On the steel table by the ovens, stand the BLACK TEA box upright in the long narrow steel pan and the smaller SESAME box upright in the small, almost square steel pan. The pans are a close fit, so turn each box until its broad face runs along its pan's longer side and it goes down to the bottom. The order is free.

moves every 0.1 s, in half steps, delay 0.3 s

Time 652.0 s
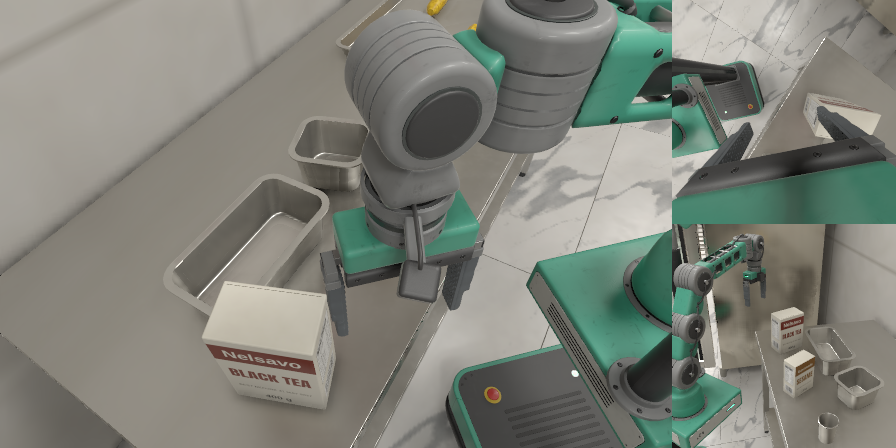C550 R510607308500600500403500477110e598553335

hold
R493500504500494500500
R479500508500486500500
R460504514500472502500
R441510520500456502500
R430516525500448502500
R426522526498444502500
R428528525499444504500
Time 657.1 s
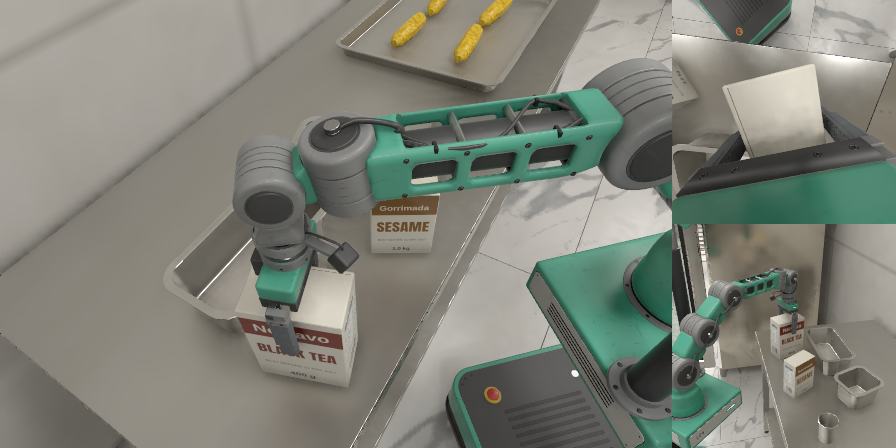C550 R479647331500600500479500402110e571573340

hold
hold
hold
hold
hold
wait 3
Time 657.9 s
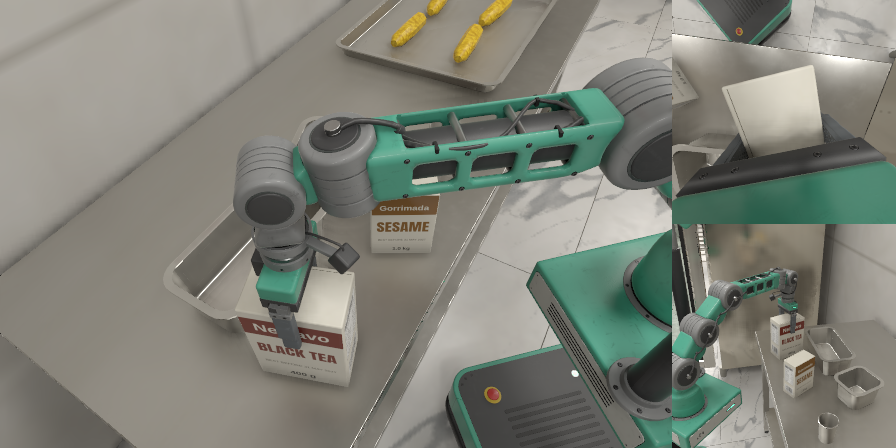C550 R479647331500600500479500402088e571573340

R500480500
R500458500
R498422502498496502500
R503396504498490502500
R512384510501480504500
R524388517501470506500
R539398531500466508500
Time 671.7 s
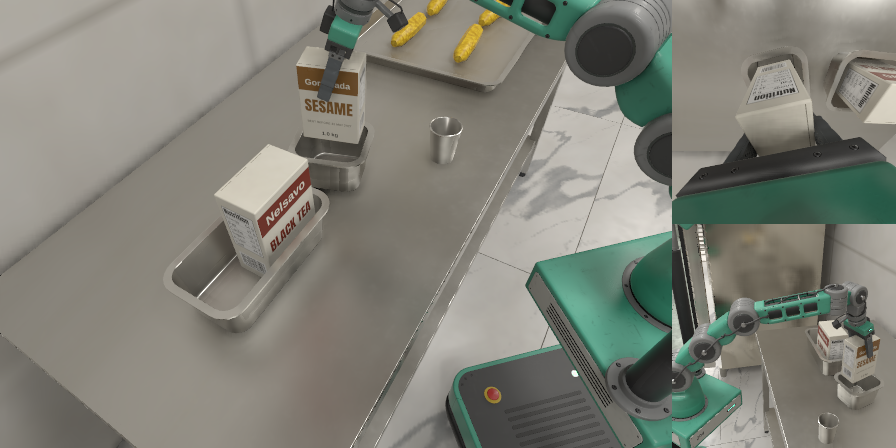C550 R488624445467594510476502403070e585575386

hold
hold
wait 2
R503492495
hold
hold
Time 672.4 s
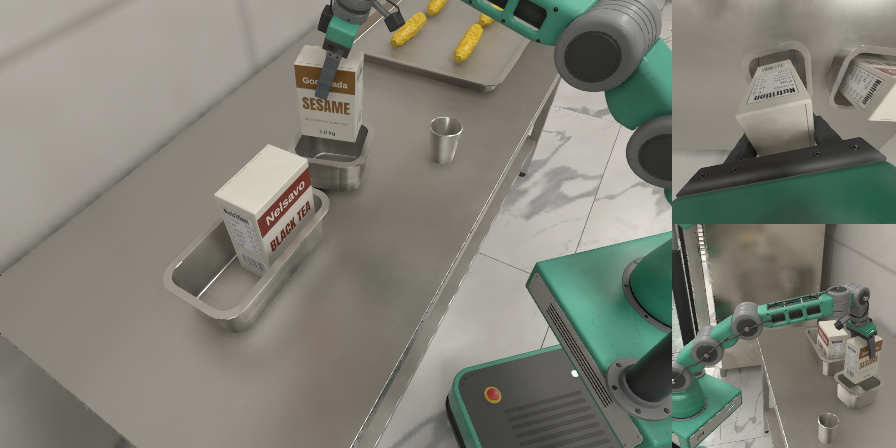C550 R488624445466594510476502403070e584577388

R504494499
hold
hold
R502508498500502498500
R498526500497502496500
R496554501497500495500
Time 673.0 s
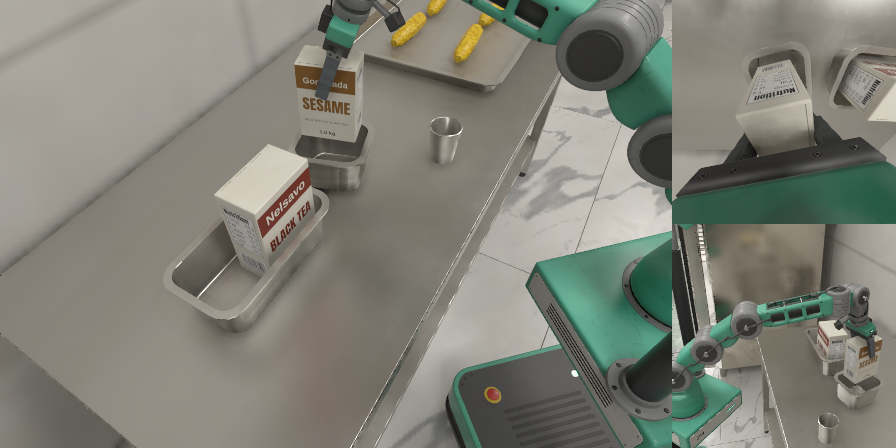C550 R488624445466594510476502403070e584577387

R496574503497500495500
R500580498497500496500
R502576498
R504568499
R504554499
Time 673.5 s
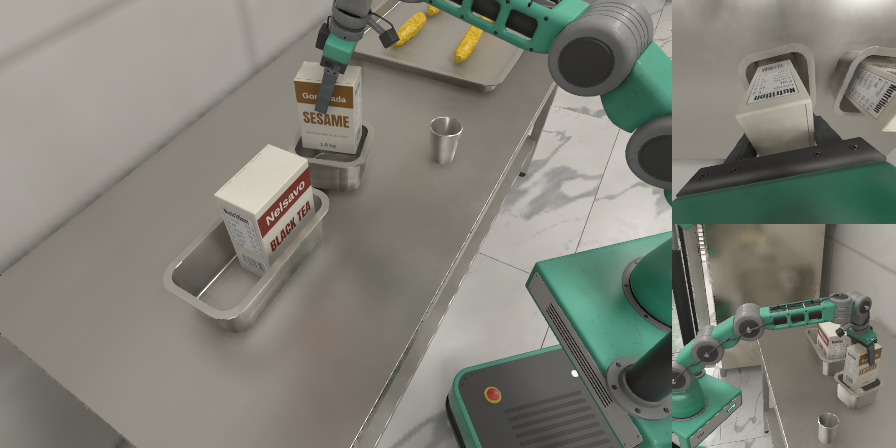C550 R487635446469595508476501403070e582579387

R504538497
R504526497
R502512498
R502504500
R502498500
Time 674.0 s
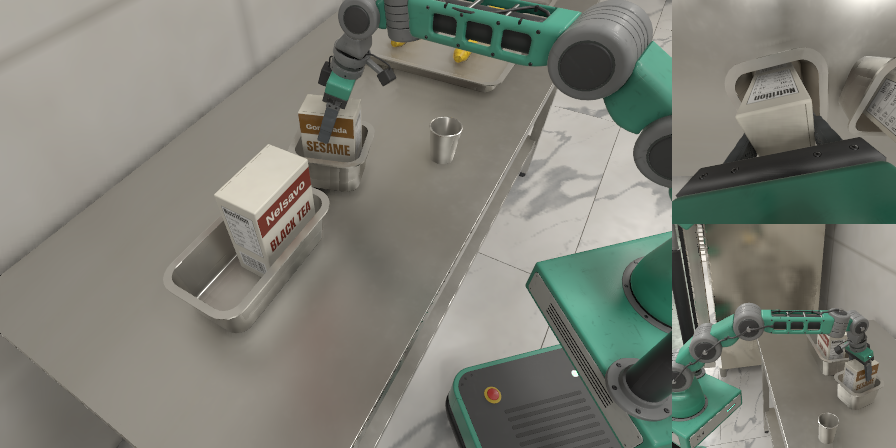C550 R486652446470595508476500403070e582579386

hold
hold
R502500500500500500540
hold
hold
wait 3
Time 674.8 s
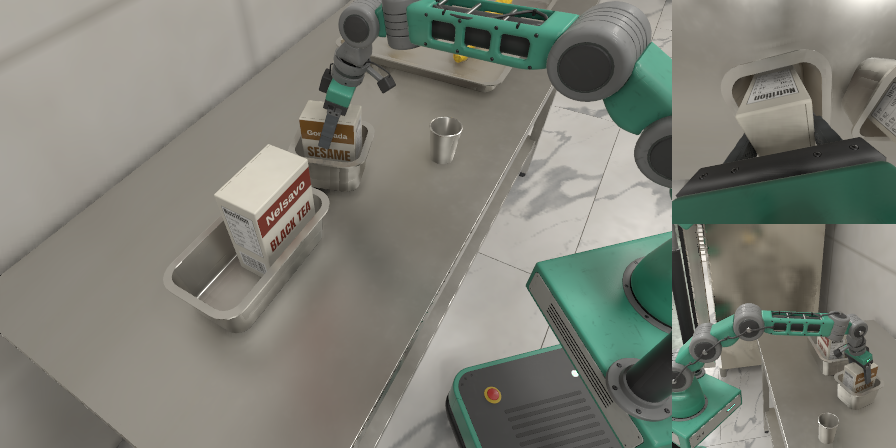C550 R487655446470595508476500403070e581580386

hold
R500502498
hold
hold
hold
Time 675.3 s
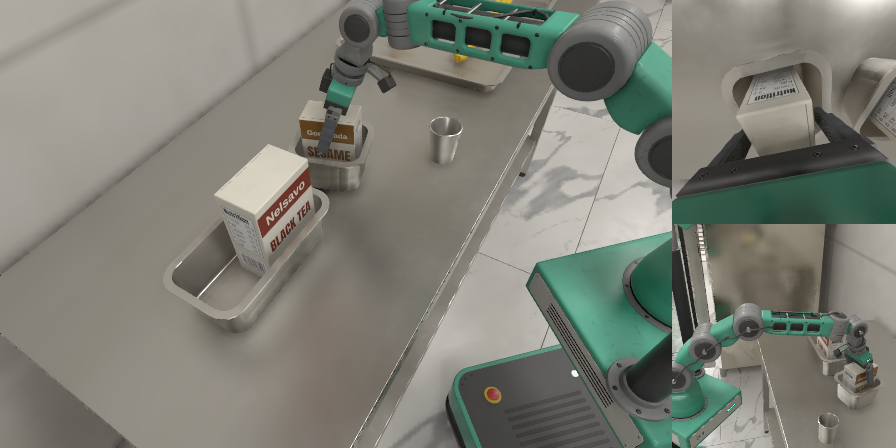C550 R487655446470595508475500403104e581579386

hold
hold
hold
R500500502
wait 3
R504482499
R510464498
R520434496
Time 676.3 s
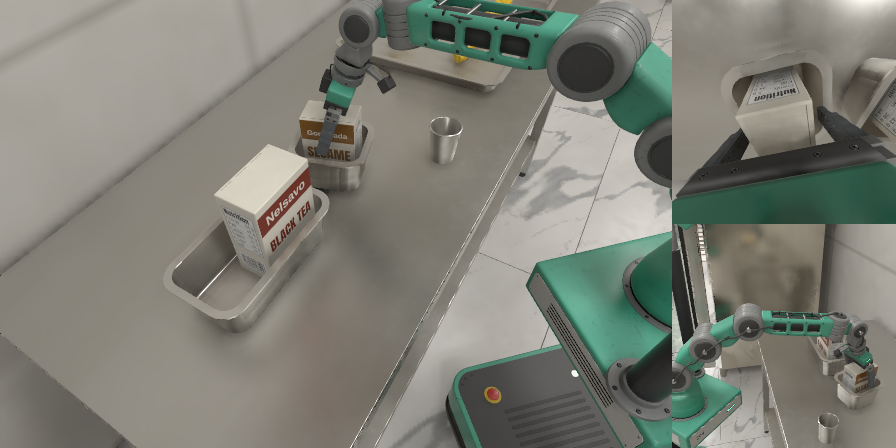C550 R487655446470595508475500403110e581580386

R527416492
R527402490
R528404486
R538412476
R553426462
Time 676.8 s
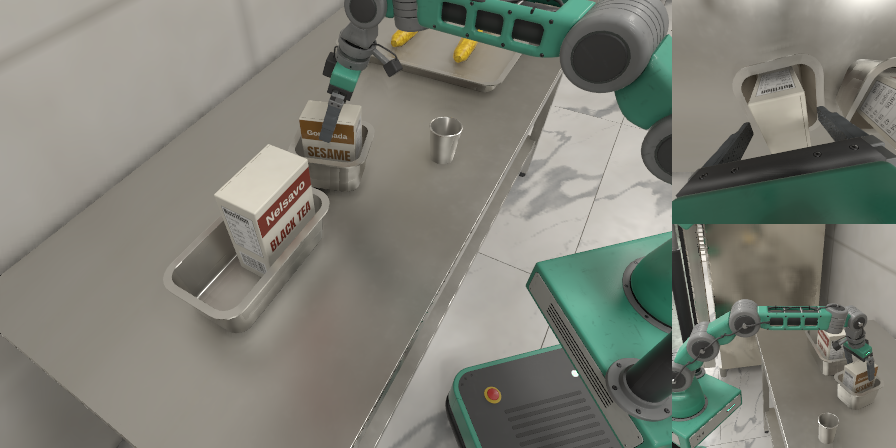C550 R490644445470595508475500403110e585575385

R566450452
R569468451
R559486459
R543494469
R525500481
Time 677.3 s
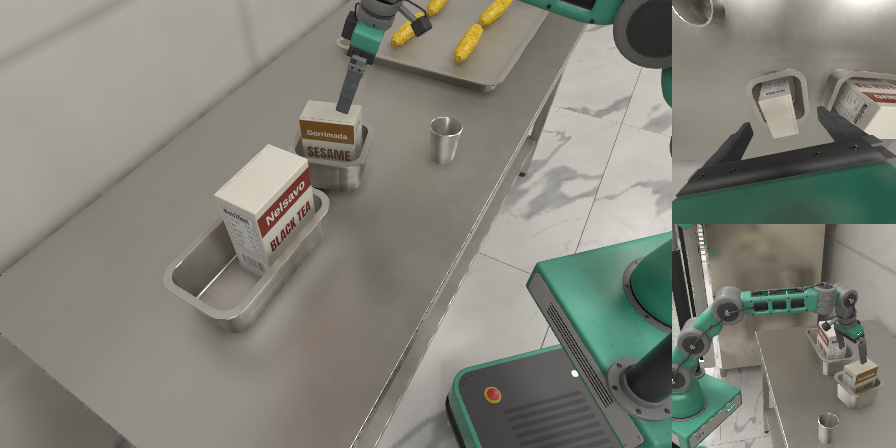C550 R501624438469595508475501403110e595562377

R514500491
hold
R502500500
hold
hold
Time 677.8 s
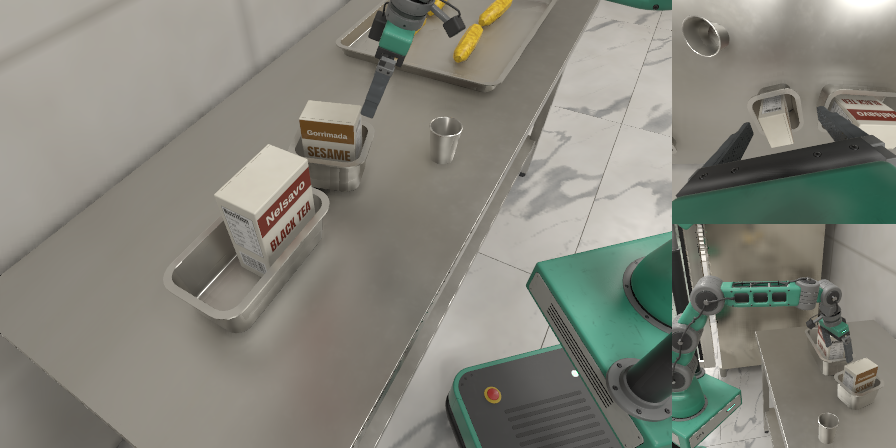C550 R511622431470595508475500403110e605555369

hold
hold
hold
hold
hold
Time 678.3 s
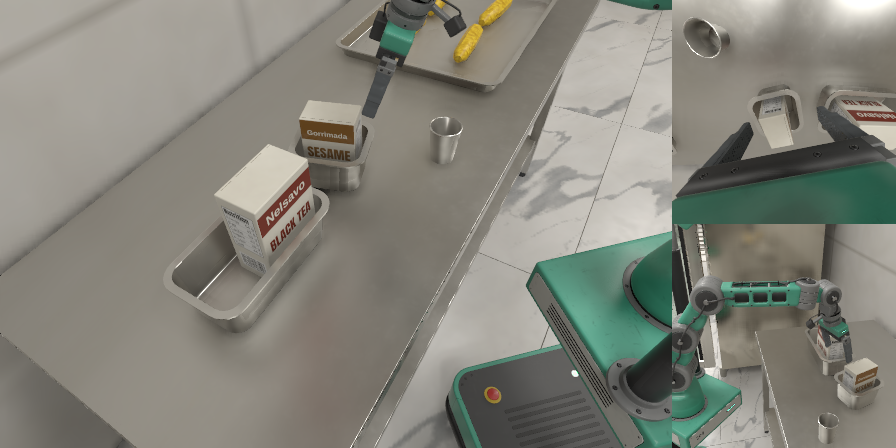C550 R511622430470595508476500403110e605555369

hold
hold
hold
hold
hold
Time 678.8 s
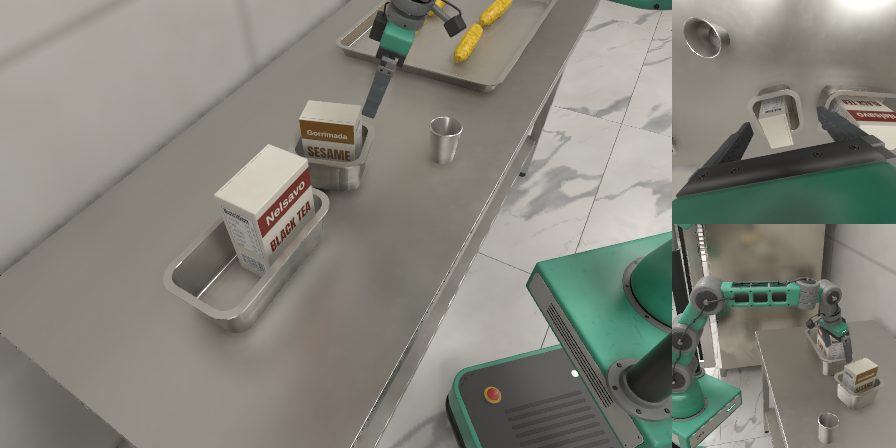C550 R511622430470595508476500403110e605555369

done
